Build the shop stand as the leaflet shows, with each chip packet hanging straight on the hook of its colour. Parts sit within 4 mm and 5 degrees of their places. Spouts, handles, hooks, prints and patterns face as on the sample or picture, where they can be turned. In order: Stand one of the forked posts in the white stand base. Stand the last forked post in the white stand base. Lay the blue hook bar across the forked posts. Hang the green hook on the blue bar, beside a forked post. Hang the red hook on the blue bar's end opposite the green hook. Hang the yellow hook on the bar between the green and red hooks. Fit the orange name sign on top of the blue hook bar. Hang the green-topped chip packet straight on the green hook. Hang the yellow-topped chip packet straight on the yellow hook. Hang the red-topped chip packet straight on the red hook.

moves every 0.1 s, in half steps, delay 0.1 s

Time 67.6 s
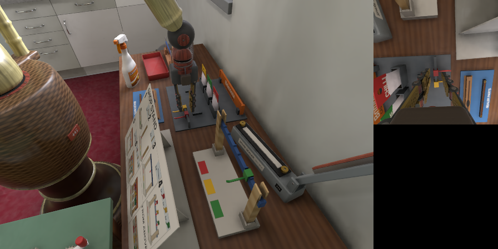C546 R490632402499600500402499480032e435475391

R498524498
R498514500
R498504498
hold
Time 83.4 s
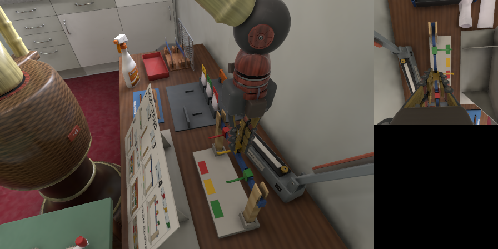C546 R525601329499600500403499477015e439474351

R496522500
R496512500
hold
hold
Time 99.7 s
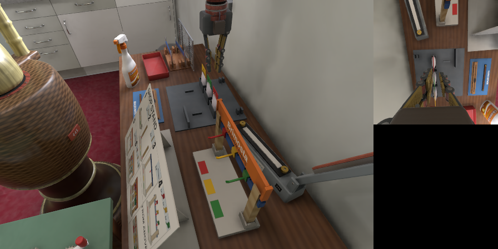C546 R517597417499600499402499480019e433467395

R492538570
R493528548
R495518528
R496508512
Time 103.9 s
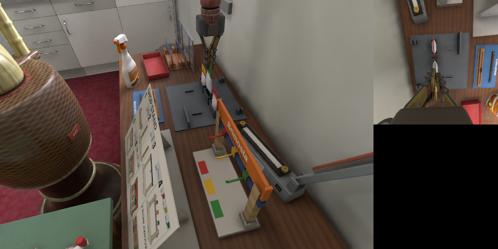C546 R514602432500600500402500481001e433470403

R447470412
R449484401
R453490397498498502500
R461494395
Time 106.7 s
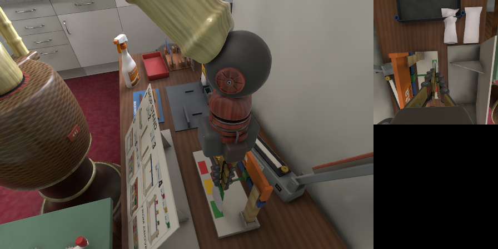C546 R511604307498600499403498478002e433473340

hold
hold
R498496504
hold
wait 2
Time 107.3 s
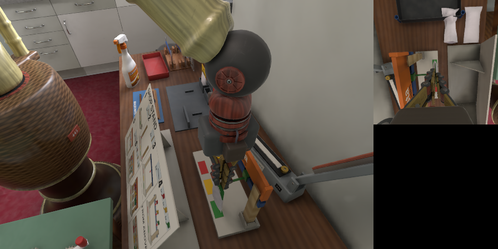C546 R511604307498600499403498478002e433473340

R502498502502500494500
R506500504502500488500
R508500506504500484500
R508498506504500486500
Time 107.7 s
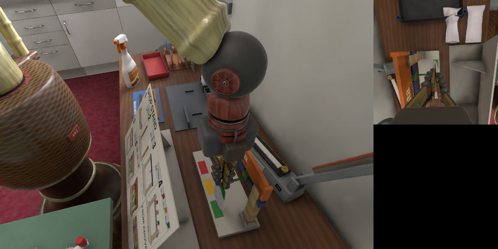C546 R512604307502600500403502478002e432472340

R512498504502502490500
R514498506
R516502508500500498500
R518500505
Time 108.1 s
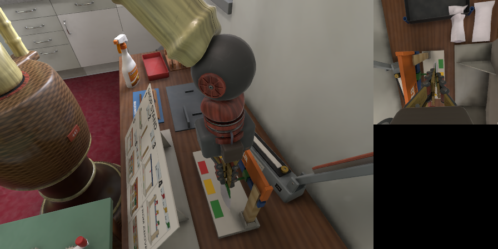C546 R515605308509600502403509478002e431471340

R518498505
R518496505
R514498506
R510496504
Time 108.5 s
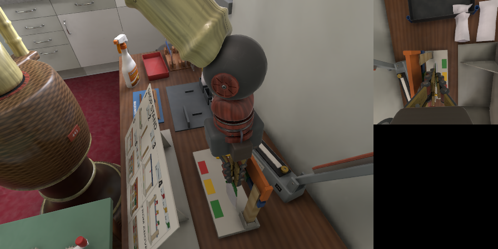C546 R519605309509600502403509478002e434474340

R502498502
hold
hold
hold
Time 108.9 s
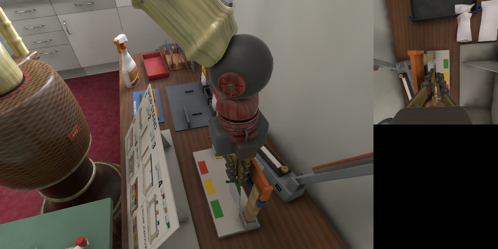C546 R521606310509600501403510478002e434474340

R500500498502500500500
R502502496506500500500
R502502496
hold
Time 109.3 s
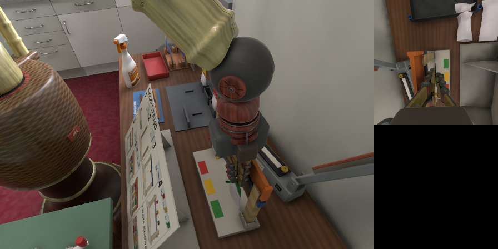C546 R521606309509600503403510478002e435476339

R496496500
hold
hold
hold
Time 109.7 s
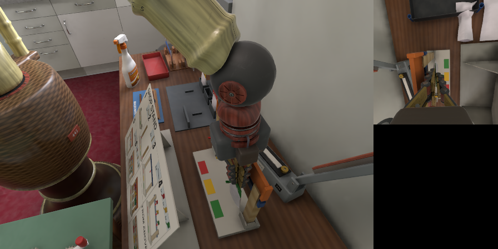C546 R521606309510599504403510478002e435476339

R498496500500498500510
R498496500500498500503
hold
R498496502
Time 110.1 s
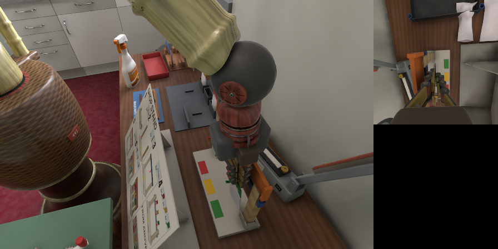C546 R521606309509599504403510478002e435476339

hold
hold
hold
hold
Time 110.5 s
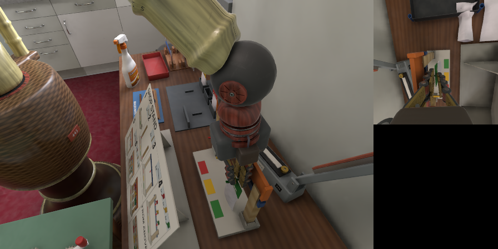C546 R521606309509599504403510478008e435476339

hold
hold
hold
hold
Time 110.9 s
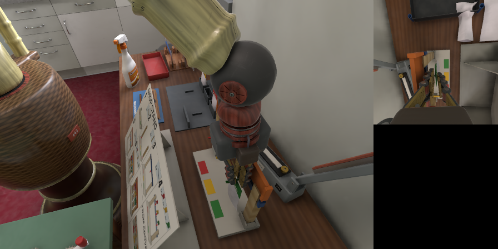C546 R521606309509599504403510478008e435476339

hold
hold
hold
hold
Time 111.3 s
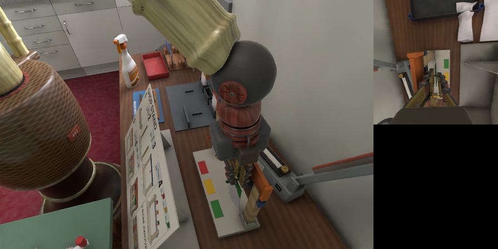C546 R521606309509599504403510478008e435476339

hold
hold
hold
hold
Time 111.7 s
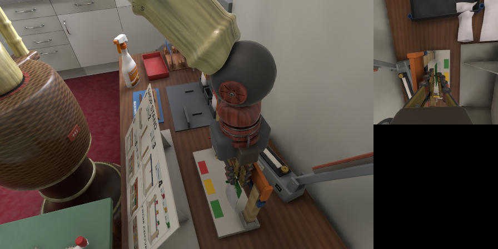C546 R521606309509599504403510478008e435476339

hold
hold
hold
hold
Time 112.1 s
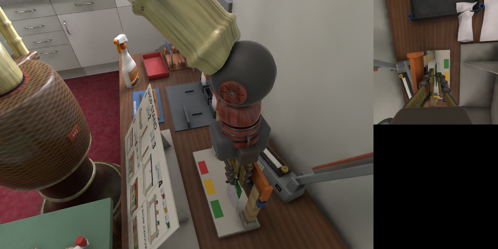C546 R521606309509599504403510478008e435476339

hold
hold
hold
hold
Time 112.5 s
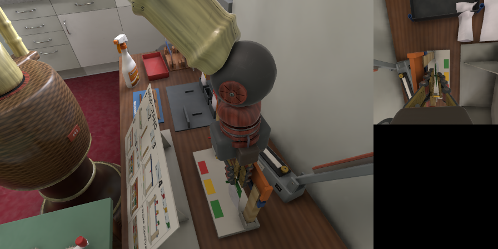C546 R521606309509599504403510478008e435476339

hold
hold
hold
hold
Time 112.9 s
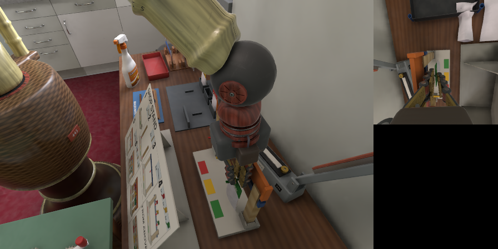C546 R521606309509599504403510478008e435476339

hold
R494474502
R490450506500500500510
R483424521
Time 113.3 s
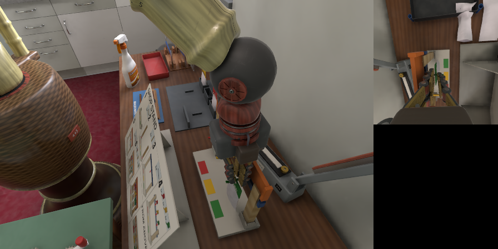C546 R521604309509599504403510478008e434475339

R473416541
R472418563
R472430583
R479444597
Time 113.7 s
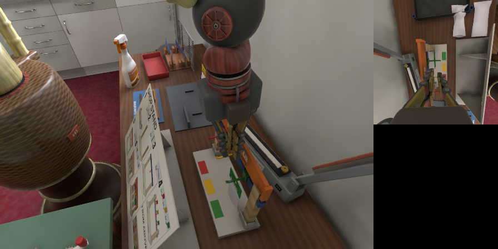C546 R516588318510599504403511478011e427462345

R487456604
R493468608500502502500
R495476610
R497484610502502504500
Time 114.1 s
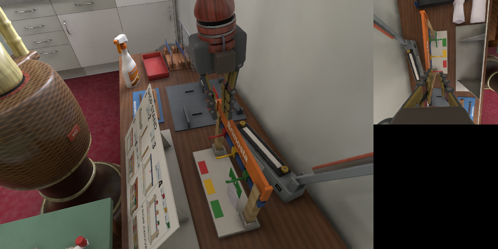C546 R513580340509600503403510478018e421454356

R499490612502502506500
R501498612500502508500
R503504610500502506500
R503508608498500506500
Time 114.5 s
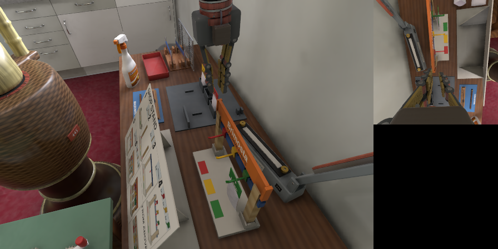C546 R514579364505600502402506480018e421452367

R503510608498498506500
R503512608498498504500
R501516608498500504500
R503518608
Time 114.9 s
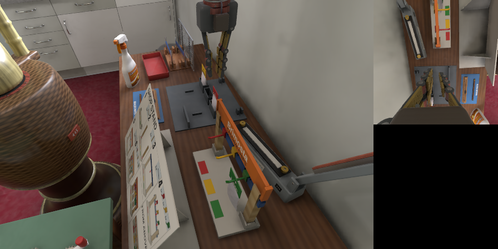C546 R515582387501600500402501479018e425455378

R503522606500502502500
R499524604
R499526604
R499526604
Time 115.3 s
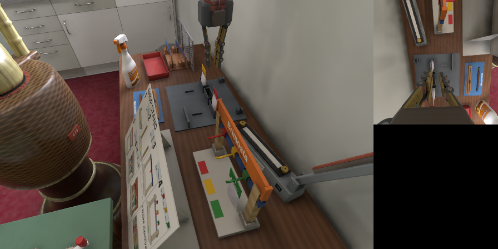C546 R516587410499600499402499480018e429460390

R495530604
R493532604
R491534602502502500500
R489536600
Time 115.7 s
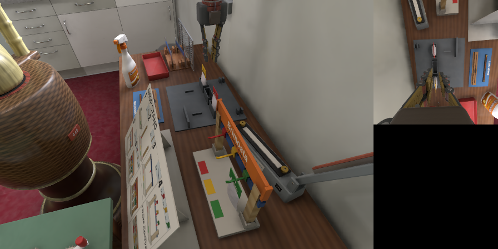C546 R515594432499600498402499480018e431467401

R487540596
R484540583
R484536567
R487528544
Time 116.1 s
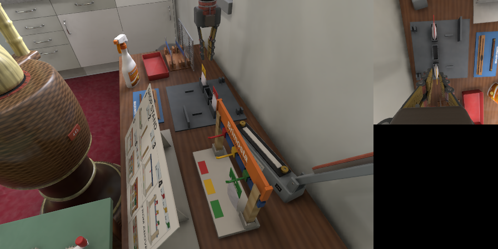C546 R513603451499600498402499481018e434475412

R491520526
R494508512
hold
hold
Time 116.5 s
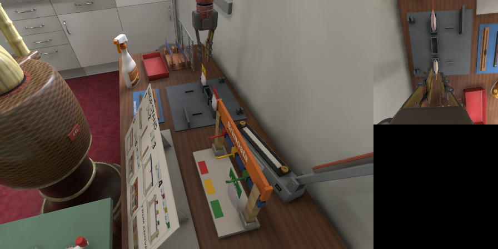C546 R511608457499600499402499481018e434479417

hold
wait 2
R498496496
R496496494
hold
